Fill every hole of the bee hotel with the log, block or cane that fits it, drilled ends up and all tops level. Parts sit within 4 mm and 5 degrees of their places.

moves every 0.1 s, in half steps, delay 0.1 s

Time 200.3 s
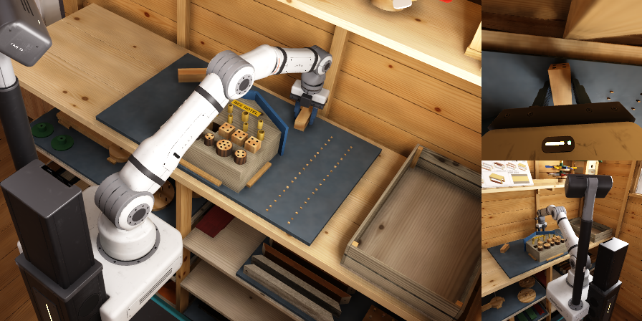C546 R577791581499600499591500458038e513704521

R500500500500500500466
hold
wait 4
R495482496500490500500
R491468491500480500500
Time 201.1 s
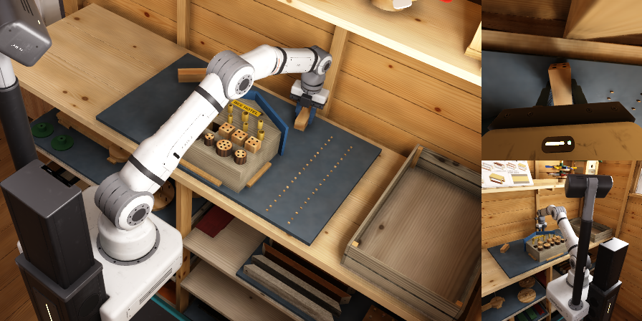C546 R577791581499600499591500458033e513704521

R486470487500472500500
R485486486500466500500
R486496484500462500500
R484496483500462500500
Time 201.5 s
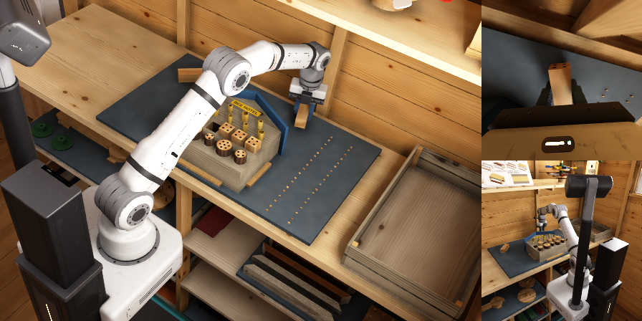C546 R575786579499600499597500477033e510699518

R484498483500462500500
R483500485500462500500
R483500485500462500500
R483500485500462500500
